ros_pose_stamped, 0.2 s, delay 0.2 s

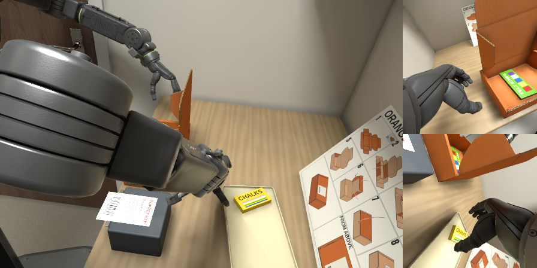R 571 -142 949, 49 -2 -87, 6 100 1, 70, tips 12 -2 105, 18 81 105, 3 80 106, -10 81 102, -23 81 89. L 480 242 970, -12 -40 -91, -96 29 0, 46, tips 13 -10 104, 17 -68 105, 3 -69 105, -10 -69 102, -24 -70 92. Base. Camera 394 -565 1442, 21 77 -60, 97 -21 7
right_pose: {position: {x: 0.5707, y: -0.1424, z: 0.9493}, orientation: {x: 0.029, y: 0.967, z: -0.004, w: 0.252}}
right_gripper: {position: 0.0704}
right_thumb: {thumb_x: 0.0123, thumb_y: -0.0023, thumb_z: 0.1045}
right_index: {index_x: 0.0175, index_y: 0.0808, index_z: 0.1054}
right_middle: {middle_x: 0.0032, middle_y: 0.0805, middle_z: 0.1058}
right_ring: {ring_x: -0.0102, ring_y: 0.0809, ring_z: 0.1023}
right_little: {little_x: -0.0233, little_y: 0.0814, little_z: 0.0892}
left_pose: {position: {x: 0.4801, y: 0.2418, z: 0.9699}, orientation: {x: 0.583, y: -0.783, z: 0.128, w: 0.174}}
left_gripper: {position: 0.0459}
left_thumb: {thumb_x: 0.0127, thumb_y: -0.0099, thumb_z: 0.1042}
left_index: {index_x: 0.0174, index_y: -0.0683, index_z: 0.1052}
left_middle: {middle_x: 0.0030, middle_y: -0.0685, middle_z: 0.1052}
left_ring: {ring_x: -0.0104, ring_y: -0.0685, ring_z: 0.1023}
left_little: {little_x: -0.0235, little_y: -0.0702, little_z: 0.0920}
base: {forward: 0.0000, left: 0.0000, turn_left: 0.000}

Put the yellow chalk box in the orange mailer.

right_pose: {position: {x: 0.6511, y: -0.1170, z: 0.9284}, orientation: {x: 0.003, y: 0.961, z: 0.000, w: 0.275}}
right_gripper: {position: 0.0705}
right_thumb: {thumb_x: 0.0124, thumb_y: -0.0025, thumb_z: 0.1045}
right_index: {index_x: 0.0175, index_y: 0.0812, index_z: 0.1053}
right_middle: {middle_x: 0.0032, middle_y: 0.0805, middle_z: 0.1057}
right_ring: {ring_x: -0.0102, ring_y: 0.0811, ring_z: 0.1023}
right_little: {little_x: -0.0233, little_y: 0.0815, little_z: 0.0892}
left_pose: {position: {x: 0.4801, y: 0.2423, z: 0.9697}, orientation: {x: 0.583, y: -0.783, z: 0.129, w: 0.174}}
left_gripper: {position: 0.0458}
left_thumb: {thumb_x: 0.0122, thumb_y: -0.0098, thumb_z: 0.1041}
left_index: {index_x: 0.0174, index_y: -0.0682, index_z: 0.1053}
left_middle: {middle_x: 0.0029, middle_y: -0.0685, middle_z: 0.1053}
left_ring: {ring_x: -0.0104, ring_y: -0.0681, ring_z: 0.1022}
left_little: {little_x: -0.0236, little_y: -0.0704, little_z: 0.0920}
base: {forward: 0.0001, left: 0.0000, turn_left: 0.000}
